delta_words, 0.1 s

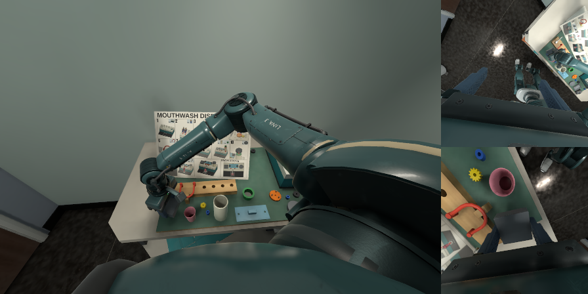R -194 537 264, -1 100 0, -23 0 -97, 60. L -436 0 54, 0 100 0, 82 0 57, 110. Base. Head -35 42. Camera 620, 0 67 74, 100 0 0

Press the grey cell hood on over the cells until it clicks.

R right 35 up 32 away 10 cw 5 close 9 L right 1 B500500500 E500500
